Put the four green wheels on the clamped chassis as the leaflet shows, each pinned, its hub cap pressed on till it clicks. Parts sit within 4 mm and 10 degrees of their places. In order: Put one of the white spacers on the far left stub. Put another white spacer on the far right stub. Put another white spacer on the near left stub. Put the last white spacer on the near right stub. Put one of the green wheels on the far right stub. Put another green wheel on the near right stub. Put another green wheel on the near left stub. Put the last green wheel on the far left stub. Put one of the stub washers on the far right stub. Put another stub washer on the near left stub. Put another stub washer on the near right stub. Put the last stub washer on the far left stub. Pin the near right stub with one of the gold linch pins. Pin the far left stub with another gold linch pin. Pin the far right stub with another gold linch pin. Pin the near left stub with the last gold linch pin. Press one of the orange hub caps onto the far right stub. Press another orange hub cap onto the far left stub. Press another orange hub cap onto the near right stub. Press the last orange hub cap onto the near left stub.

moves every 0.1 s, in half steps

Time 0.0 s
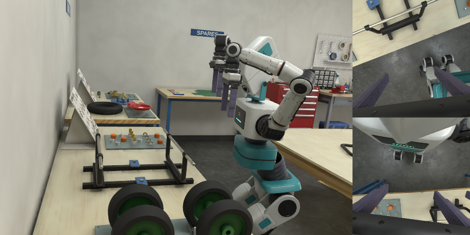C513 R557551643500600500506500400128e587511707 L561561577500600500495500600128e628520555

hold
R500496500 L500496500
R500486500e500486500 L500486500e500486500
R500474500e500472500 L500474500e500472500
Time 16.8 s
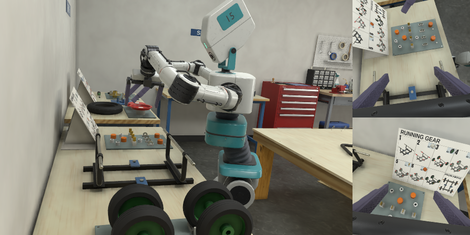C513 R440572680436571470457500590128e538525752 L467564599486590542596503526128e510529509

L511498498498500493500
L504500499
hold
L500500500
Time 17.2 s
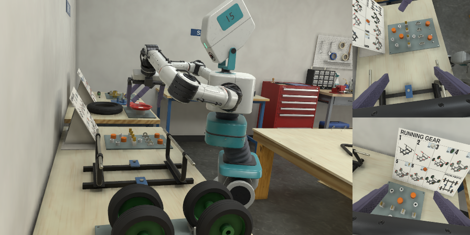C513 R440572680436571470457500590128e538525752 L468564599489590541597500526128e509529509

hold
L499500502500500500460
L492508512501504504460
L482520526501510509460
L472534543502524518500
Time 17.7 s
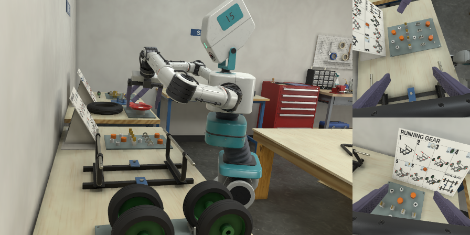C513 R440572680436571470457500590128e538525752 L466567603487590542598505520109e508529511

L464544555503538529460
L463546557500548536460
L462542554497552544460
L461540550494552547472
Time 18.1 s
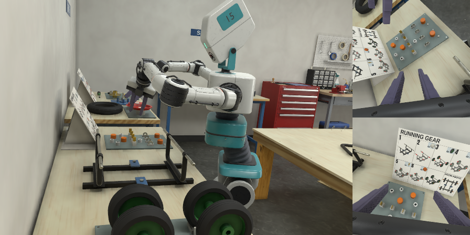C513 R440572680436571470457500590128e538525752 L457576615479585548593532484031e502534516

L462538546492550548500e484514516
L464536542487546548500
L464536540482544551500
L464536540478542550500
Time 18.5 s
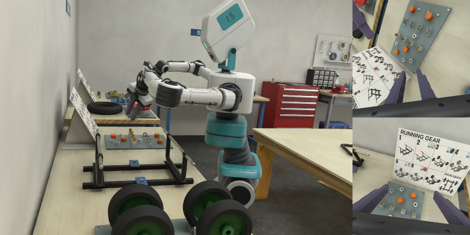C513 R440572680436571470457500590128e538525752 L449585625465581548565557450031e497537521

L464536540476542549500
L464534540473542548500
L465534539471542545500
L465534539469542544500
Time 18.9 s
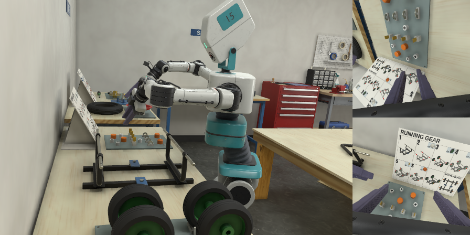C513 R440572680436571470457500590128e538525752 L443591633454577545528560425031e492539529

L466534537469544546500e480502538
L467532539471546545500e484500535
L466534541471546545500
L464538547472546543500
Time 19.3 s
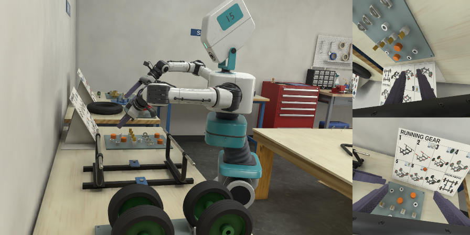C513 R440572680436571470457500590128e538525752 L434600643444568546475539411031e487540538

L461540550474548544500
L457546555476548543500
L455554561478544539500
L459550557482536532500
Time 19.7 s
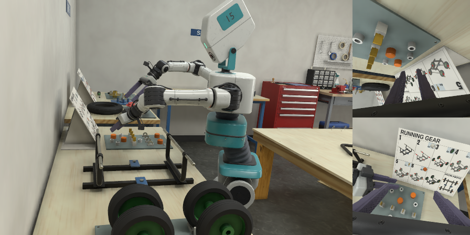C513 R440572680436571470457500590128e538525752 L425611656442560555438510422031e484545549

L467544546488526523500
L480536527495514513500
L490528511498506506500
L497516503
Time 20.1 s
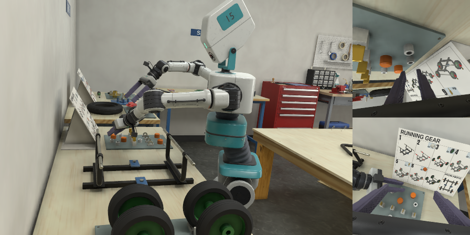C513 R440572680436571470457500590128e538525752 L421618661442557558430500429031e483550556

hold
hold
hold
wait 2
L499512497
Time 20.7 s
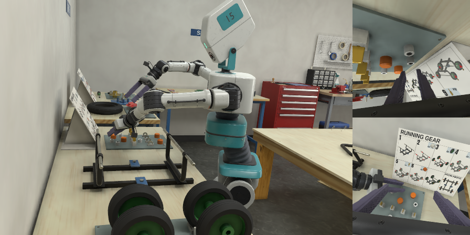C513 R440572680436571470457500590128e538525752 L421618661442557558430500429031e483551556

L498526495
L497532497
L498528499
L500522500
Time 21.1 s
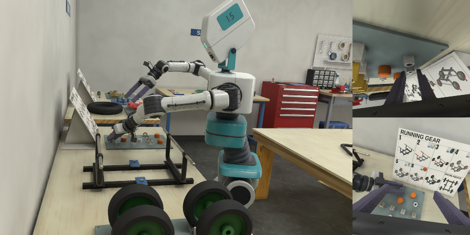C513 R440572680436571470457500590128e538525752 L421625660442557558430500429031e483555557

L501514498
L501508498
hold
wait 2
L500500500500500500469
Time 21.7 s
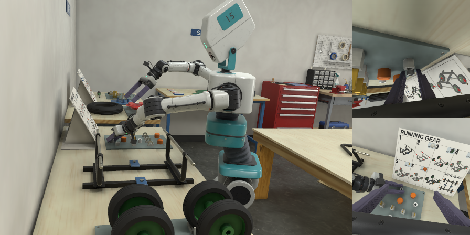C513 R440572680436571470457500590128e538525752 L421627660442557558430500429031e484557557

hold
hold
hold
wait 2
L500492500
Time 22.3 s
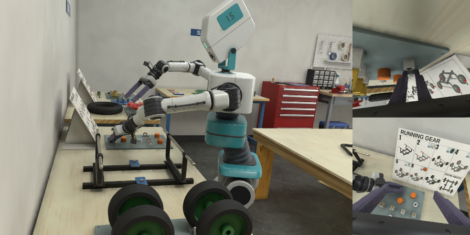C513 R440572680436571470457500590128e538525752 L421626660442557558430500429020e484557557

L500474500
L503460492
L509458475503498497500
L515460452504496495500
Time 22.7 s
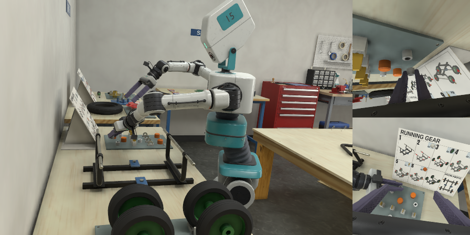C513 R440572680436571470457500590128e538525752 L422619658442557558430502428020e484552553

L523462428505494493500
L532468409506494489500
L537474403508492488500
L537478403512490485500
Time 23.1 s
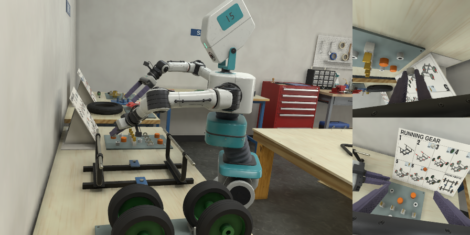C513 R440572680436571470457500590128e538525752 L428612639443558558435510425020e489546534

L539482401512486483500
L540484399513484481500
L542486400514482479500
L541486402514482477500
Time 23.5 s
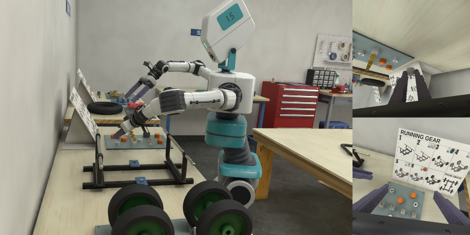C513 R440572680436571470457500590128e538526752 L437608617444560557446526420020e503542514

L542486400517480476500
L542486400518476474500
L542486400518474474500
L542486400518474474500
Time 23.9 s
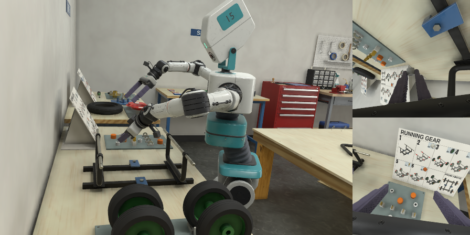C513 R440572680436571470457500590128e538526752 L446604595445563555467544417020e523540498

L542488400518472472500
L540488399518470472500
L540486399519468475500
L540486399520468473500
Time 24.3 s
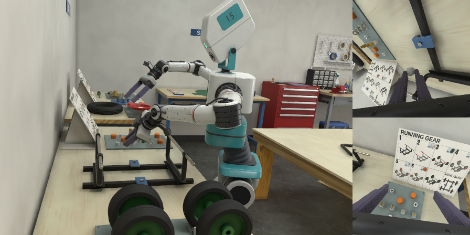C513 R440572680436571470457500590128e538526752 L455601573445565552496560420020e549546490

L540484399522468474500e607540497
L539486397522466474500e600540506
L537486396524462474500e589532512
L535486396525462473500e578528515
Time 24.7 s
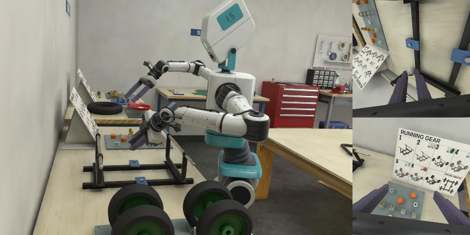C513 R440572680436571470457500590128e538526752 L463597551445567549528571435020e571554491

L533486395525462473500e562520516
L529486394526462473500e548516515
L528488391526462473500e534510512
L522488391526462475500e521502507
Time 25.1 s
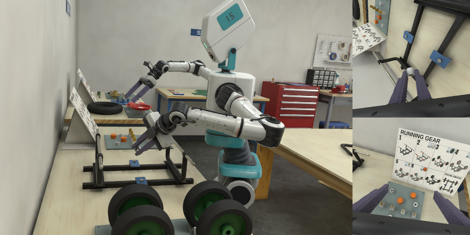C513 R440572680436571470457500590128e538526752 L470594528444568547557573462020e582558494

L518490390523464476500e508498503
L511492390523466476500
L501494390522470480500
L489498392519472481500
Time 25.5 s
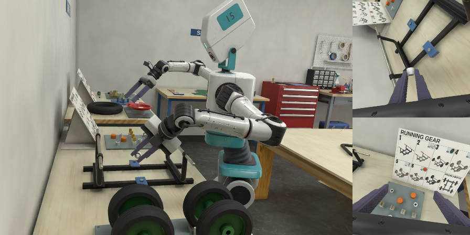C513 R440572680436571470457500590128e538525752 L473592504444569546575566491020e582556494

L476502394517474483500
L459506401514478486500
L443514410511480487500
L431520425510482489500
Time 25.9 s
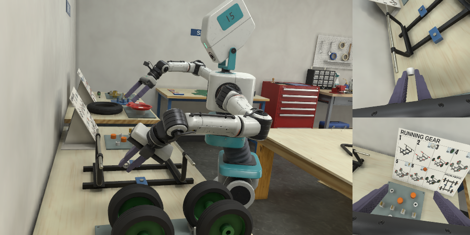C513 R440572680436571470457500590128e538525752 L465593483445570546582556512020e567551490

L427524442508484490500
L437522461505488491500
L454516480502492494500
L469510498501494498500
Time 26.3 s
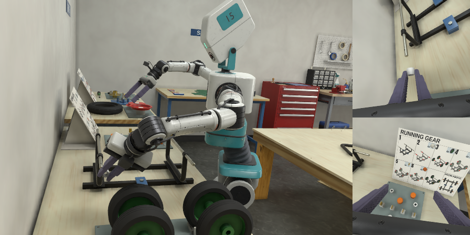C513 R440572680436571470457500590128e538525752 L451597474446571545584550522020e547545490

L482504515
L491500518
hold
L499500502
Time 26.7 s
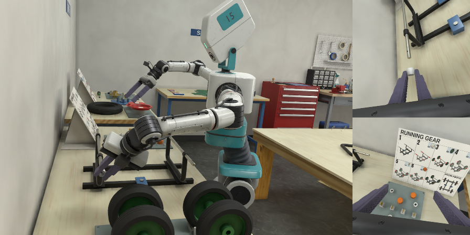C513 R440572680436571470457500590128e538525752 L449598477445571544583550523020e547545490

hold
hold
L497500514
L494502530
L492500533
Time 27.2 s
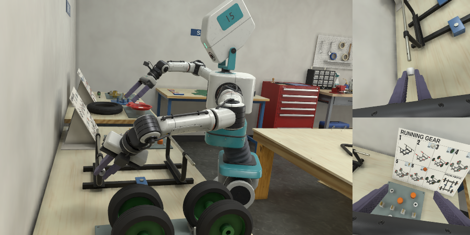C513 R440572680436571470457500590128e538525752 L448598480445571544583550523020e549545490

L491500531
L493500525
L495500521
L495500521
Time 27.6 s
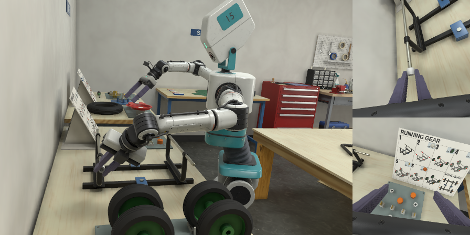C513 R440572680436571470457500590128e538525752 L447598485445571544583550523020e551546490

L491500531
L489500543
L485500554
L483500560
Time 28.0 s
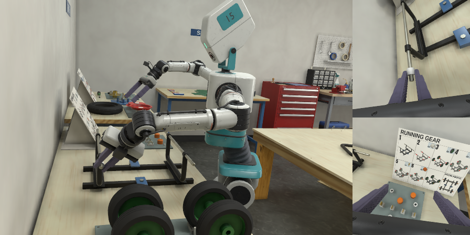C513 R440572680436571470457500590128e538525752 L444598495445571544583550523020e552546490

L484500556
L488500545
L491500533
L494500523
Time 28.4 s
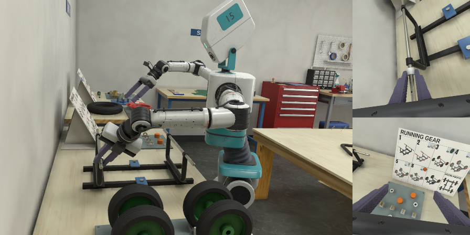C513 R440572680436571470457500590128e538525752 L442598504445571544583550523020e552546490

L496500518
L499500510
hold
hold
R499500502500500500460 L501500504500502500511
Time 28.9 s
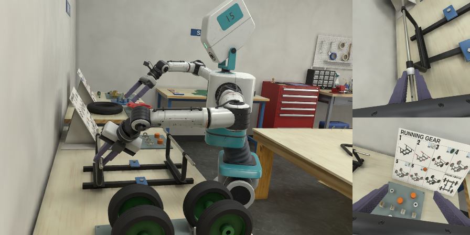C513 R440572680436571470457500590128e538525752 L441598506445571544583550523020e552546490

R499500502500500500460
R500500500500500500460
R502500501500500500460
R502500501500500500460
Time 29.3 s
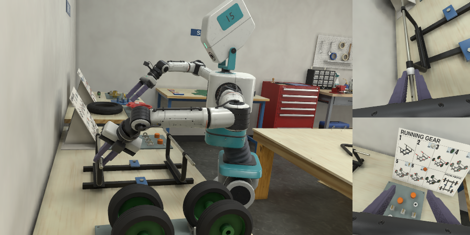C513 R440572680436571470457500590088e538525752 L441598506445571544583550523020e552546490

R499500502500500500460
R500500500500500500460
R500500500500500500473
hold
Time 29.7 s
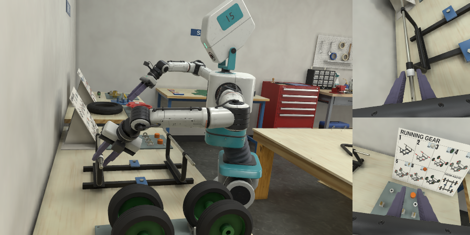C513 R440572680436571470457500590031e538525752 L441598507445571544583550523031e552545490

hold
R498504499 L501498498
R495518502 L507488492
R492534506 L515478488e515510501
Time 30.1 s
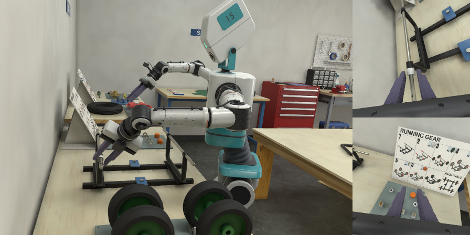C513 R439575680436571470457500590031e538526752 L442596506445571544583550523031e553546490

R483556511 L517472500e517512500
R478574514 L513470517500502500500
R476588515 L508464543497504501500
R473594516 L505456565495508502500
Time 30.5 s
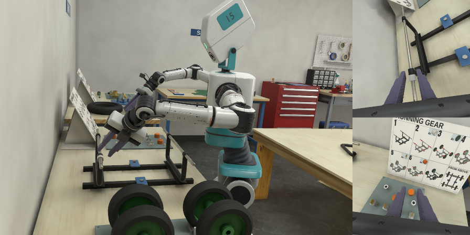C513 R434592683436571470457500590031e535532751 L445589512445571544583551520031e556547489

R473596516 L503454582494514504500
R473596516 L499458593491520507500
R476588515e481534489 L489470598486528514500
R479576512e479528486 L479482601481534517500
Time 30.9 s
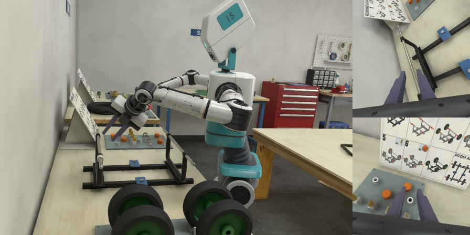C513 R429612686436571470457500590031e531541749 L443581533448571547581559501031e553546490

R487556506500500500500 L474496599478534520500
R495538502 L468506597477532524500
R499518502 L469508589480526521500
L473504577486518516500
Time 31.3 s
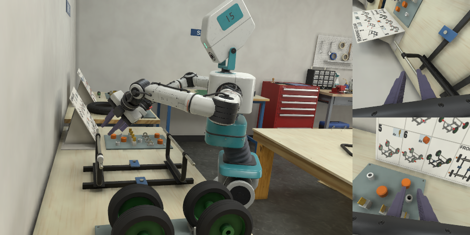C513 R428619687436571470457500590031e529545748 L437582553447571547569568474031e542542491

L479502558492510510500
L487500538496504505500
L493498519
hold
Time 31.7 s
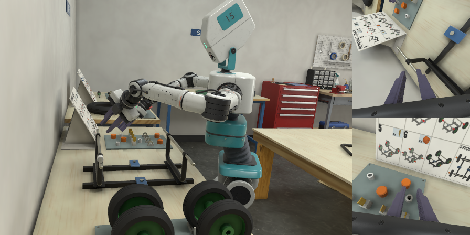C513 R428619687436571470457500590031e529545748 L434582560446571546565569469031e536540493

L502500501500500500500
hold
R500502500
R501514498
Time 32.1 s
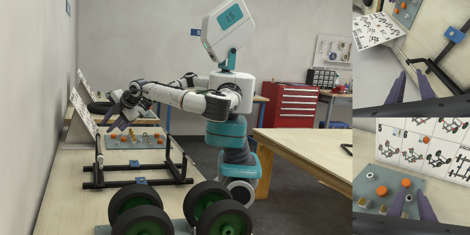C513 R428619687436571470457500590031e529545748 L434582560446571546565569469031e536540493

R501526496
R501530498
R501528498
R501522498
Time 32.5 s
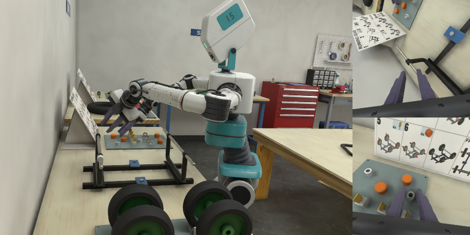C513 R428625686436571470457500590031e528548747 L434582560446571546565569469031e536540493

R500514500
R500508500
hold
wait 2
R499500502500500500469
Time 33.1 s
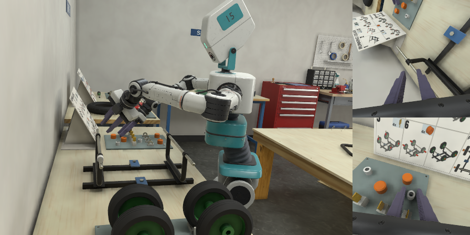C513 R428627686436571470457500590031e527549746 L434582560446571546565569469031e536540493

hold
hold
hold
hold
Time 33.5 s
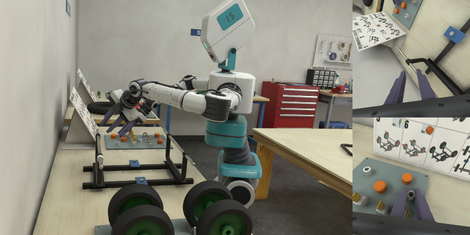C513 R428627687436571470457500590021e527549746 L434582560446571546565569469031e536540493

hold
R500490500
R500474500
R499464491496500499500
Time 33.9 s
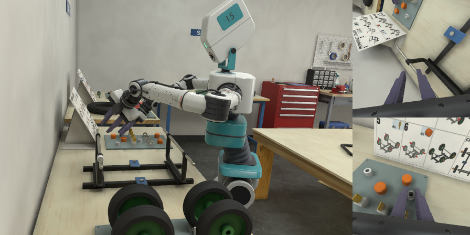C513 R428624687436571470457500590021e528548747 L434582560446571546565569469031e536540493

R497462473491502495500
R491456454483506488500
R485448433473508480500
R480444423464510477500
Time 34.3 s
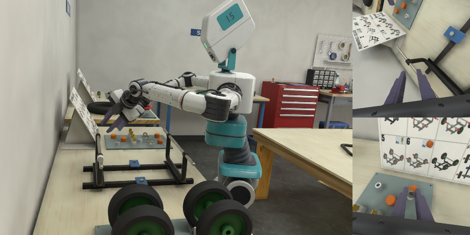C513 R426614677441572463461516591021e524544744 L434582560446571546565569469031e536540493

R482450424459514473500
R483458428453516471500
R482464430451518472500
R479470433452518473500e476524470
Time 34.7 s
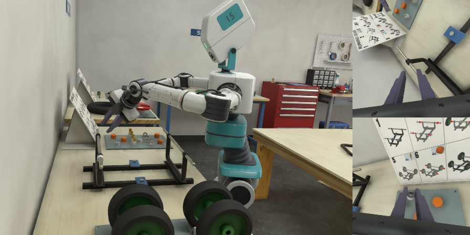C513 R422605663450569447476548585021e518547737 L434582560446571546565569469031e536540493

R476474434452518473500
R475480432453520471500
R474486429452520468500
R473492427454520462500
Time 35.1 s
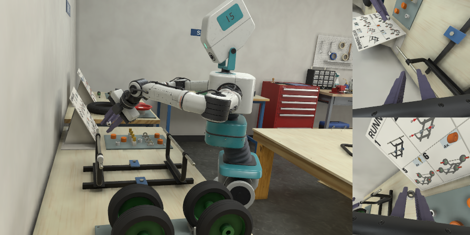C513 R417600648456557431502578563021e512554728 L434582560446571546565569469031e536540493

R472498424458522458500e466524433
R472500416460522452500e466512422
R475498408464522447500
R484496407472520452500
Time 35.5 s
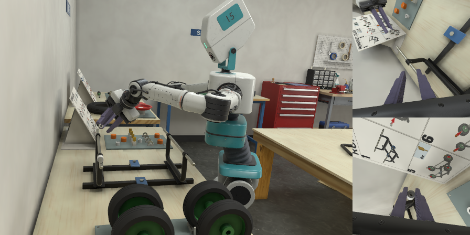C513 R411600627463546419545585528021e504559710 L434582560446571546565569469031e536540493

R493492413483514464500
R499492430490508480500
R505496451494502492500
R506500472499500497500
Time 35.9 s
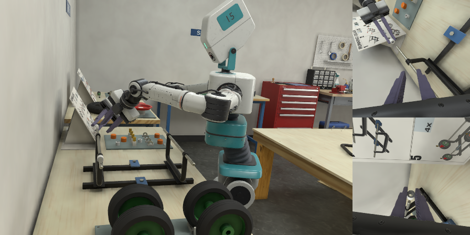C513 R410598611467545417562577517021e501559697 L434582560446571546565569469031e536540493

hold
hold
R500500500
hold
R503498492
